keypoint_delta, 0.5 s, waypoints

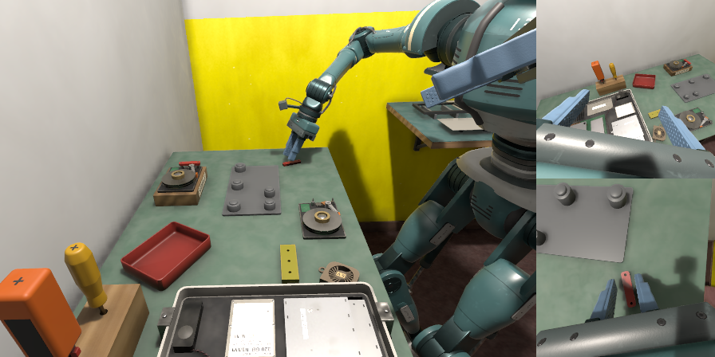R 53 425 913, -42 89 -15, -33 0 94, 29. L 162 80 306, -87 46 18, 35 33 87, 110. Base. Camera 461, -2 49 87, 100 3 0

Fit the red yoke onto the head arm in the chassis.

R499519500
